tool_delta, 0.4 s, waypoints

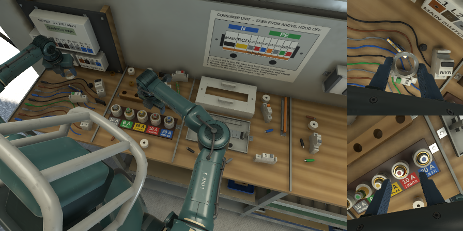R -78 806 512, 7 99 11, 84 0 -54, 49. L -489 801 699, -1 98 20, 100 -1 9, 43. Base. Camera 943, -1 86 51, 100 1 0

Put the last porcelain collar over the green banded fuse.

R500500500500500500500 L500500500500500500490 B494528419
